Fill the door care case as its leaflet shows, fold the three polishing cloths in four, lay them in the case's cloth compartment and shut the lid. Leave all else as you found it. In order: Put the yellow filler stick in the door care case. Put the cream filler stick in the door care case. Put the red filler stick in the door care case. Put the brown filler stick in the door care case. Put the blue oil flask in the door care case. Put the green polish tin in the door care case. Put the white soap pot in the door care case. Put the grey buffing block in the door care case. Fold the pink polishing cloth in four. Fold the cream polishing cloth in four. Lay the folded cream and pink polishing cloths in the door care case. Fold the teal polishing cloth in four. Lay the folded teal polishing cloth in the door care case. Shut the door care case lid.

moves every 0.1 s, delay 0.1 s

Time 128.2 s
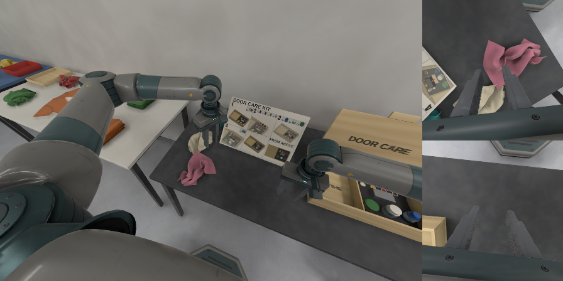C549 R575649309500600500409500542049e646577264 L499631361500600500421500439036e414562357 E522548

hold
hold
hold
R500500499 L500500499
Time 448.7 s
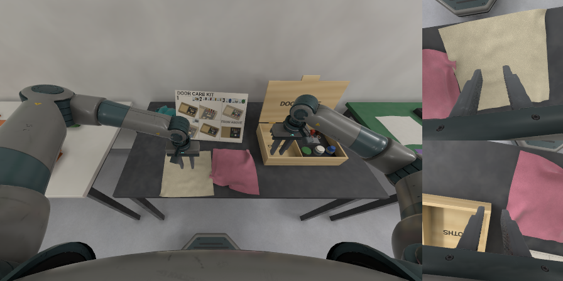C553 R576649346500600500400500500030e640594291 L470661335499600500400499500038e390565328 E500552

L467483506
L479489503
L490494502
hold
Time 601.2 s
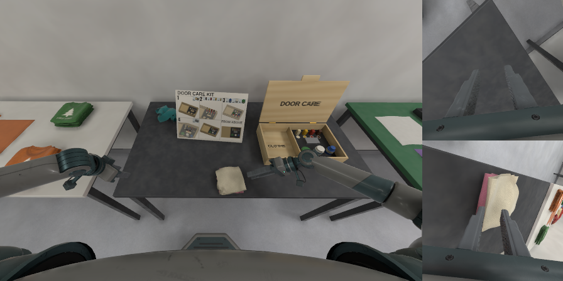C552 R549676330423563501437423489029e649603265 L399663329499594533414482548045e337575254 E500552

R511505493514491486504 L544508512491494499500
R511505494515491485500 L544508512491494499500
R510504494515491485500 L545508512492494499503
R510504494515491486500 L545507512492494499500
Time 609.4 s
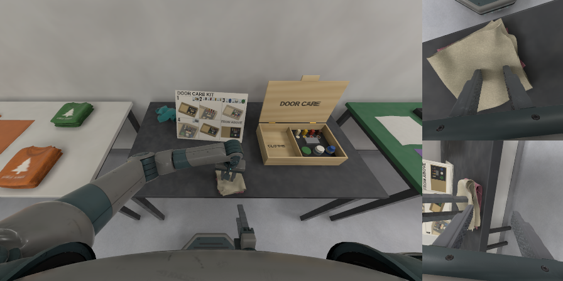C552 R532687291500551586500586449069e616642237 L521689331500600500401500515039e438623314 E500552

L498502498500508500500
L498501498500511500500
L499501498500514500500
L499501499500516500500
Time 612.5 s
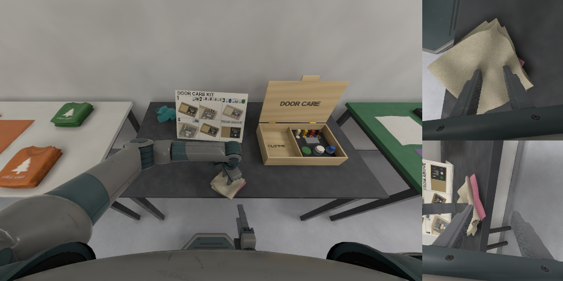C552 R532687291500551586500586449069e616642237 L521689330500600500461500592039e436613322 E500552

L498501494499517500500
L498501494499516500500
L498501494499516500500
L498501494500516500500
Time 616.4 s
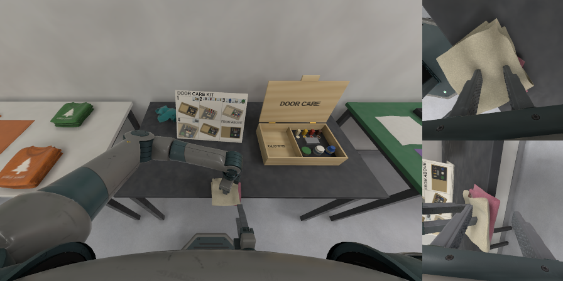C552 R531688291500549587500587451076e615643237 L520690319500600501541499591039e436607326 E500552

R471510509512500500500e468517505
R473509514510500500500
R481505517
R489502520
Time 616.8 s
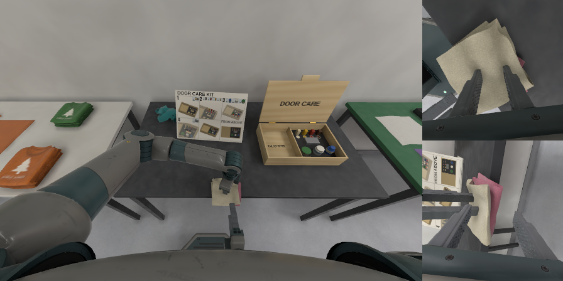C552 R523691294500538592500592462076e607648238 L520690319500600501541499591039e437607326 E500552

R494500521
R496500517
R497500512500500500500
hold
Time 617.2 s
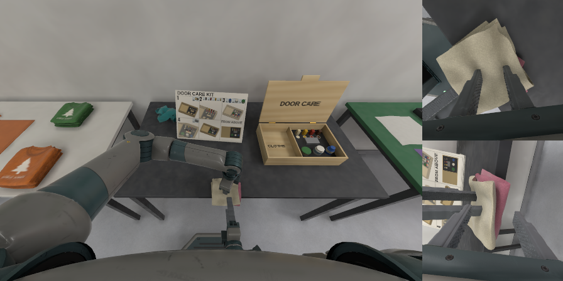C552 R521691301500538593500593462076e604649241 L520690319500600500541499591039e437607326 E500552

hold
hold
hold
R500500501500500500494
R499500503
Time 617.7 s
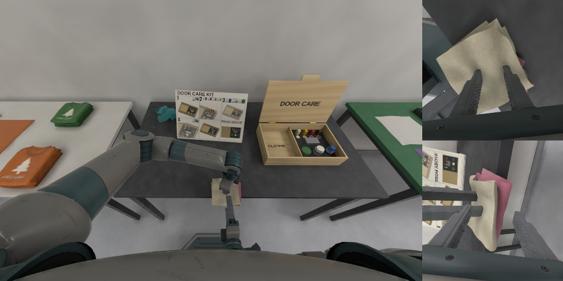C552 R521691302500537593500593463076e604649242 L520690319500600501541499591039e437607326 E500552

R499501505500500500494
R499501506
R499501506500500499494
R499501506
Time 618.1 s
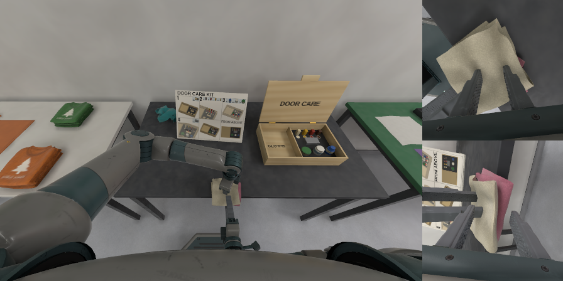C552 R521692304500538593500593462058e603649243 L520690319500600501541499591039e437607326 E500552

R499500505500501500494
R499500504
R499499502500500500494
R499499502
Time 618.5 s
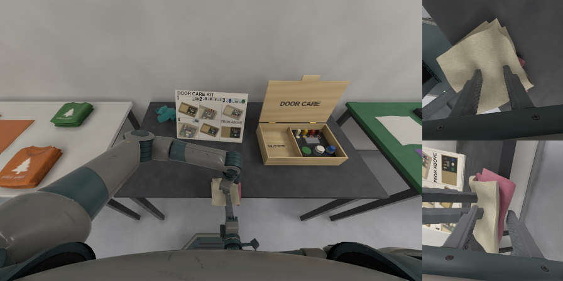C552 R521692306500538593500593462046e603649244 L520690319500600501541499591039e437607326 E500552

R499499501501500500494
R499499501
R499499501500500500494
R499498502
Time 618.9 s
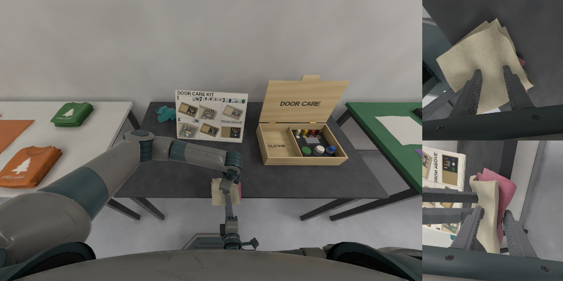C552 R520692307500537593500593463034e603649244 L520690319500600501541499591039e437607326 E500552

R500498501500500500494
R500499500
R500499500500500500494
Re500500505
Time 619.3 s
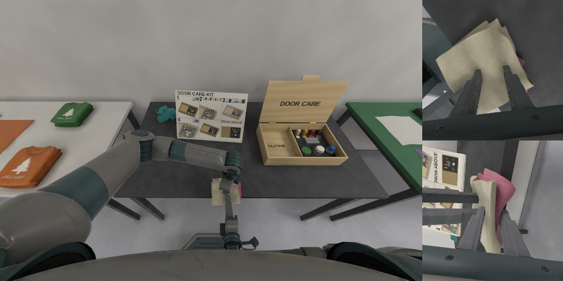C552 R520692307500537593500593463023e603649245 L520690319500600500541499591039e437607326 E500552

R499499500500500500494
hold
R499500500500500500494
hold
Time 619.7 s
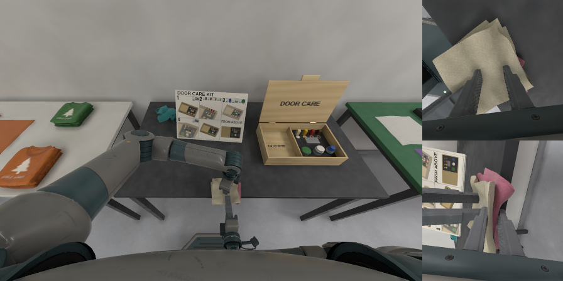C552 R520692307500537593500593463016e603649246 L520690319500600501541499591039e437607326 E500552

R500500499500500500495
hold
R500500499500500500495
hold
R499500500500500499504
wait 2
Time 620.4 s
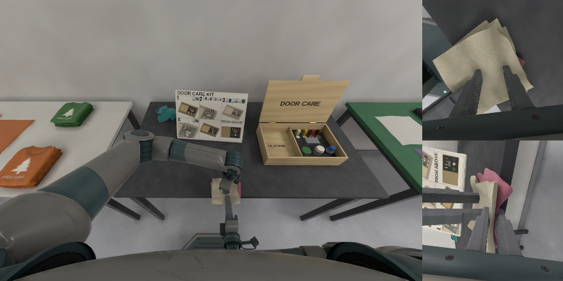C552 R520692307500537593500593463014e603649246 L520689319500600501541499591039e437607326 E500552

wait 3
L498499499
L497494499
L497489500
L496484500499500501500
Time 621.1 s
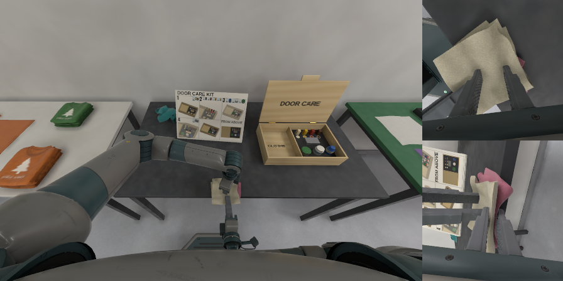C552 R520692308500537593500593463014e602649246 L520689319500600500541500591039e436607326 E500552

L495480501
L495477502
L494476503
L490478504500499500500
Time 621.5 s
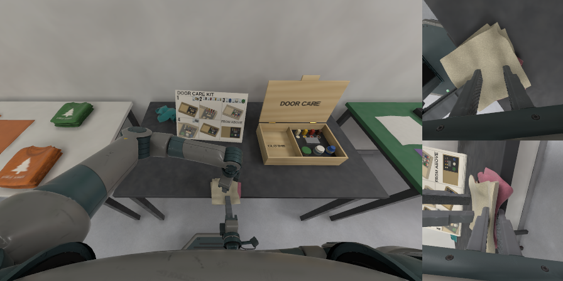C552 R520691307500537593500593463014e602649246 L518683319500600500541501591039e435604328 E500552

L484481505499497500500
L477484508499494500500
L470487511500492500500
L465490512500491500500
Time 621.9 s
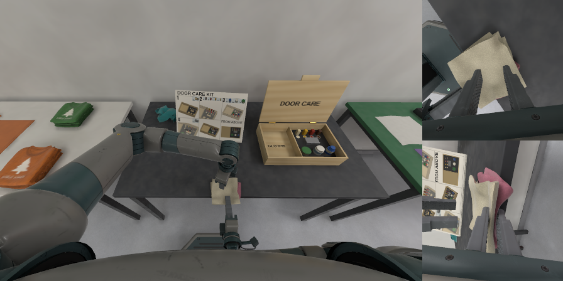C552 R520692307500537593500593463014e602649246 L514676321500600499538501593039e430600329 E500552

R500499499 L463491513500490500500
R500496500499500500500 L462491514500489500500
R500491501498500500500 L462491514500489501500
R501484503496500500500 L462491514500489501500
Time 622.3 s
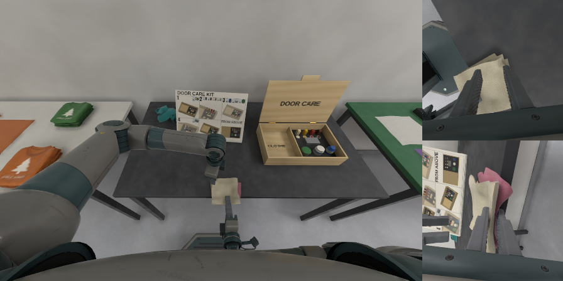C552 R520691307500537593500593463014e603649246 L502673326500600499527501596039e418598329 E500552

R501478505495500500500 L462491513500489501500
R502475506494500501504 L462491513500489500500
R502474508494500501500e505495513 L462491513500490500500
R503475511494500500500 L462491514500490500500
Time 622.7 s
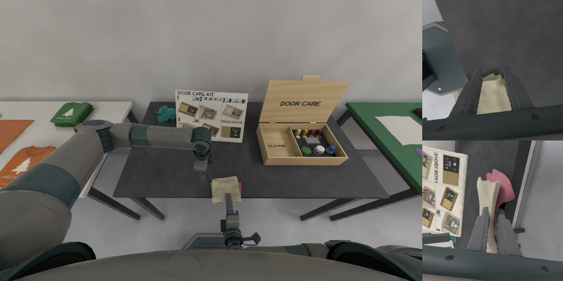C553 R521685309500543590500590457013e605648247 L489670331500600499514501599039e405595326 E500552

R503476513493500500500 L462491514500489500500e467486491
R504477515493500500500 L462492514500489501500
R506478517493500500500 L462492513500489501500
R508480520493500500500 L462492513500489500500
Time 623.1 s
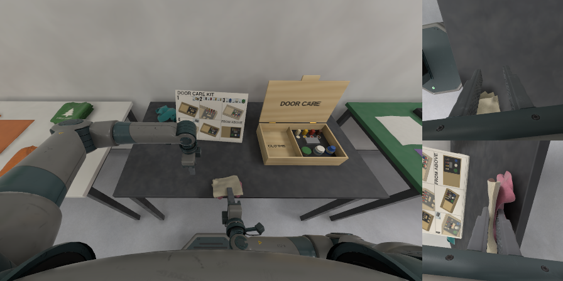C553 R522677313500550586500586450013e607646252 L476667336500600499501501600039e394591323 E500552

R509482522492501500500 L462492512500488500500
R509483524492501500500 L461493510500487500500
R510484524492500500500 L461494509500487501500
R511483524492500500500e508486529 L461494508501487501500
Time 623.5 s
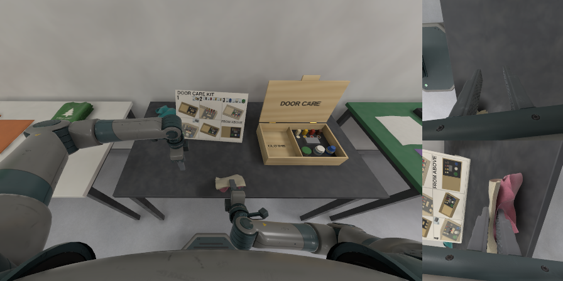C553 R525671321500558581500581442013e608644259 L463665340500600499488501599039e383587318 E500552

R514482523492500500500 L461494508501486501500
R517480522491500500500 L461494508500486500500
R520478521490500500500 L460495507500486500500
R522476521490500500500 L460495507500486500500
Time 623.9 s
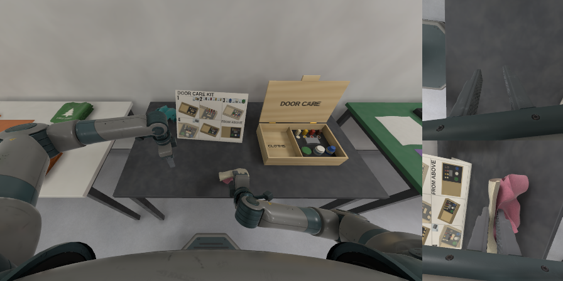C553 R529665329500566575500575434013e611639268 L450664343500600499472501596039e373584311 E500552

R523476521490500500500 L462495507500486500500
R523476520491500500500 L466496507500487501500
R522478518491500500500 L471496505500489501500
R517482514493500500500 L480497503
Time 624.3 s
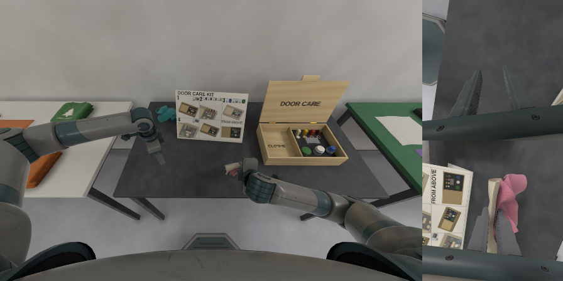C553 R537658336500575567500567425012e617632277 L437662346500600499456501590039e365582304 E500552

R512488509 L488497502501496500500
R506493504498500500500
L498499500500499500500
hold
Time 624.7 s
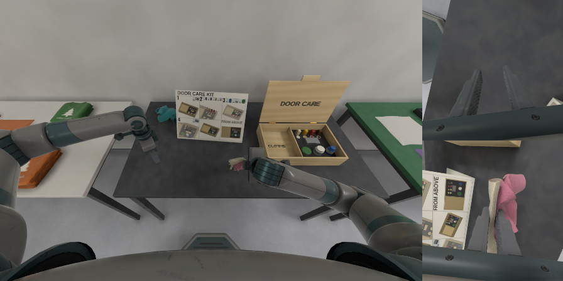C553 R541653340500579562500562421012e620627281 L432662347500600499451501587039e362581301 E500552

hold
hold
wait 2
L502498498
hold
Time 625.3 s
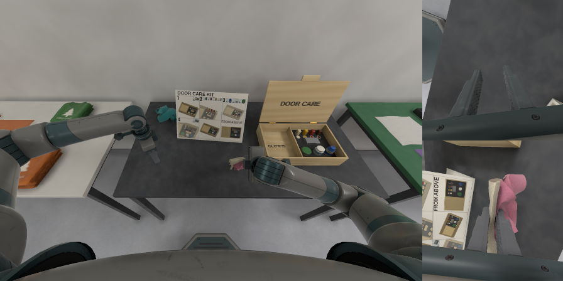C553 R541653340500579561500561421012e620627281 L431662347500600499450501587039e362581301 E500552

hold
hold
hold
R503499500499500500500
R506498502498500500500
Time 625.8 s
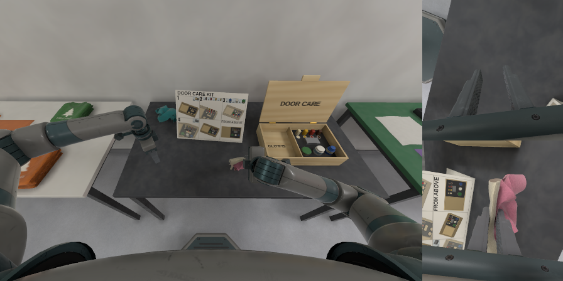C553 R541653340500579561500561421012e620627281 L432661347500600499450501587039e362581301 E500552

R513495508496500500500
R521492513493500500500
R528489517491500500500
R532488519489500500504
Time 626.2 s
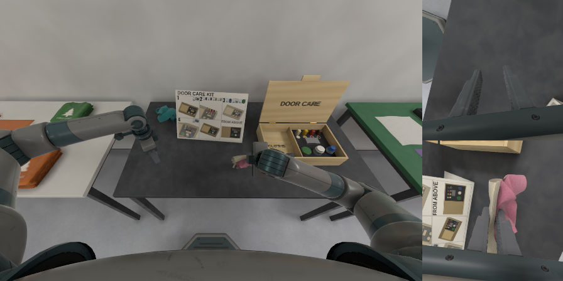C553 R546651344500582557500557418012e623623283 L432661347500600499450501587039e362581301 E500552

R534487520488500500500
R535486520488501500500
R535486520488501500500
R535487521488500500500
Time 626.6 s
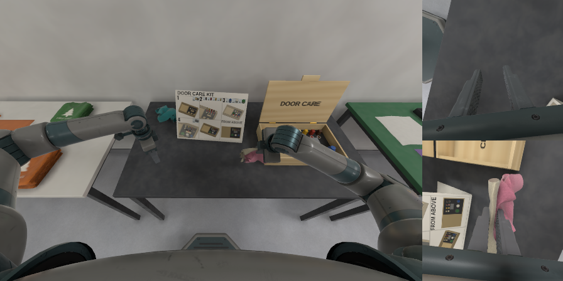C553 R557647351500590544500544410012e630614286 L432661347500600499450501587039e362581301 E500552

R535490521489500500500
R535492521490500500500
R535495521491500500500
R534497521492500500500
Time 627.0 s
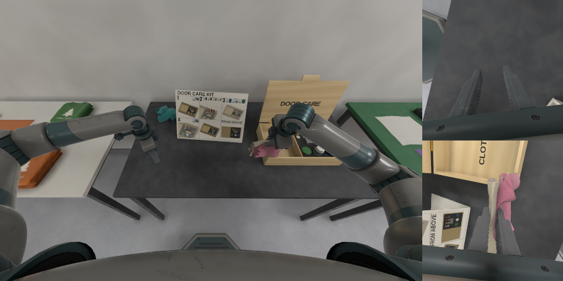C553 R569645358500595532500532405011e635605289 L432661347500600499450501587039e362581301 E500552

R534499520493500500500
R534499520493500500504
R535500520492500500500
R535499521492501500504
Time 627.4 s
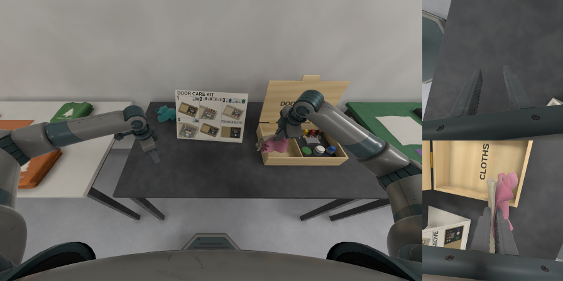C553 R581644365500597522500522403007e637600290 L432661347500600499450501587039e362581301 E500552

R534499521492501500500
R534499521493500499504
R532499519493500499500
R528499516494500499500
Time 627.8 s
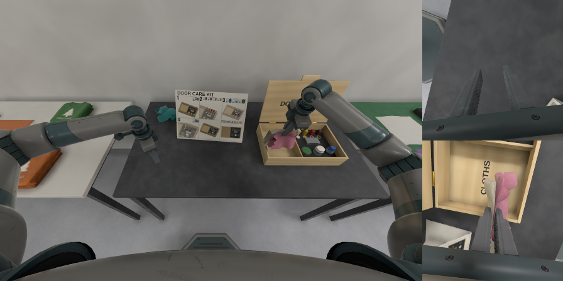C553 R593645373500599513500513401007e637596293 L432661347500600499450501587039e362581301 E500552

R520499512496500499500
R512499507498500500500
R506499503499500500500
hold
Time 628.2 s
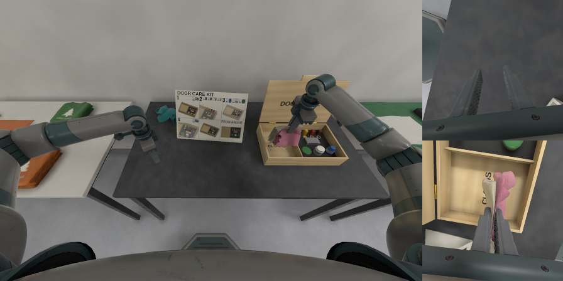C553 R599645377500600508500508400007e636593296 L432661347500600499450501587039e362581301 E500552

hold
hold
hold
hold
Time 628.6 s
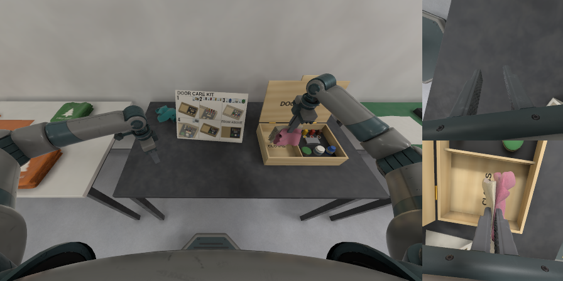C553 R600645377500600507499507400007e636593297 L432661347500600499450501587039e362581301 E500552

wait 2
R500499499500501500500
R500499499500503500500
R500499500500508501500
R499499501500514501500
R500499501500518502500
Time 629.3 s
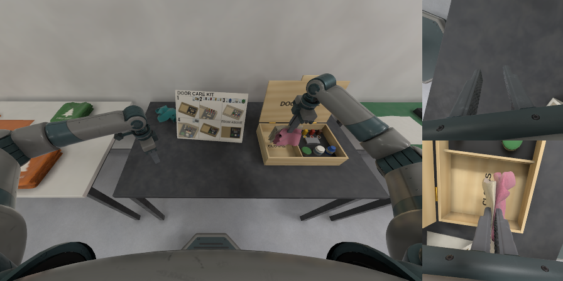C553 R600645377500600507496507400007e636593297 L432661347500600499450501587039e362581301 E500552

R500499502501521502500
R501498502501522502500
R500498502501523502500
R500499502501523502500
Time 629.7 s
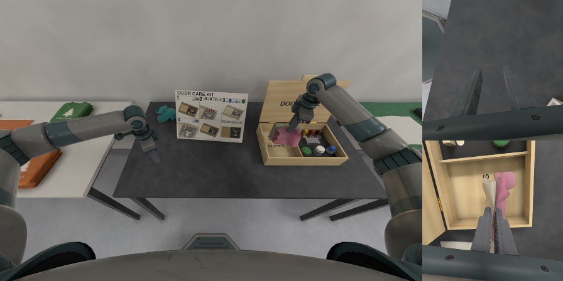C553 R600645378499600508473507404007e635595297 L432661347500600499450501587039e362581301 E500552

R500499502501523502500
R500499502501523502500
R500499502501523503500
R500499502501523503500
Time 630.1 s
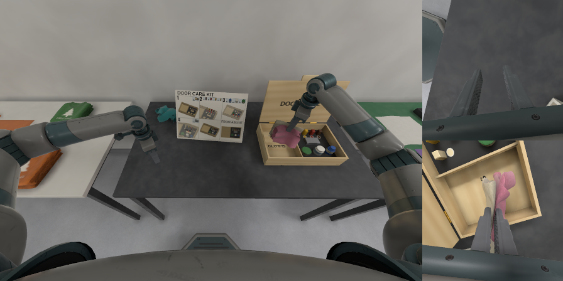C553 R600645379499600509448507415007e634597297 L432661347500600499450501587039e362581301 E500552

R500499502501522502500
R500499502501522502500
R500499502501523502500
R500499502501523502500
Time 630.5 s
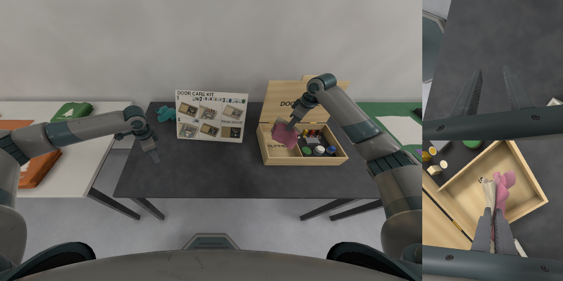C553 R600645381499599510428506431007e632598297 L432661347500600499450501587039e362581301 E500552

R500499502501523502500
R500498502501523502500
R500498502501523502500
R500499502501523503500
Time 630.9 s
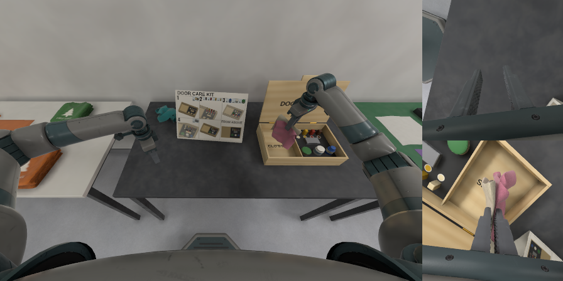C553 R600645382499599511412505453007e631601297 L432661347500600499450501587039e362581301 E500552

R500499502501522503500
R500499502501522502500
R500499502501522502500
R500499502501523502500
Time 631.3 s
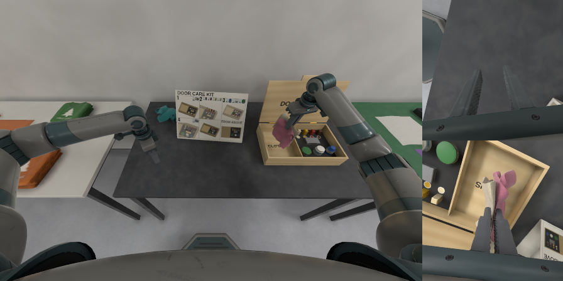C553 R600645383499599513402502478007e629603298 L432661347500600499450501587039e362581301 E500552

R501499502501523503500e497501503
R501499502501523503500e501496502
R500499503501522504500
R500499503502522504500
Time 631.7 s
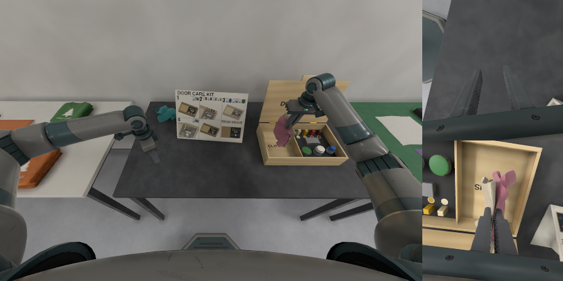C553 R600645384500599514400499505006e628603298 L432661347500600499450501587039e362580301 E500552

R500499503502521504500
R500499501501515503500
hold
R499499499500503501500
